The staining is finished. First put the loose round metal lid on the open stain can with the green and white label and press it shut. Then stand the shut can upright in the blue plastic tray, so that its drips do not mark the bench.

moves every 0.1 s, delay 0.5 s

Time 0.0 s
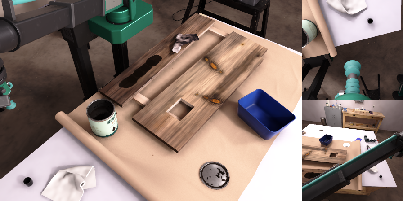C550 R406629351500600500436500423040e411590374

hold
R506503500
R515507499
R526512498
R535516498
R542519498
R547521498
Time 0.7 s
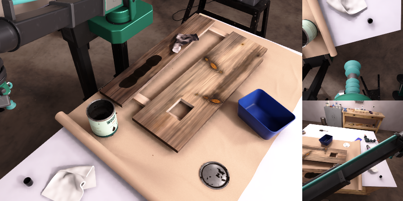C550 R407630351500600500436500423040e411590374

R550524497
R551524497
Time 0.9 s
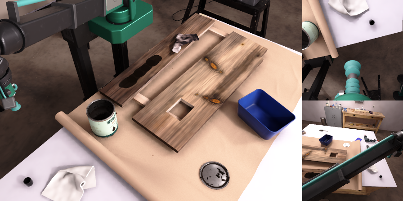C550 R412632350500600500436500423040e416593373

R551524497
R550523498
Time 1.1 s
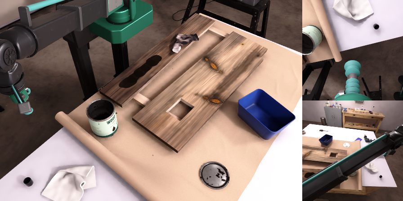C550 R418635350500600500436500423040e420594373

R551524498
R550523497
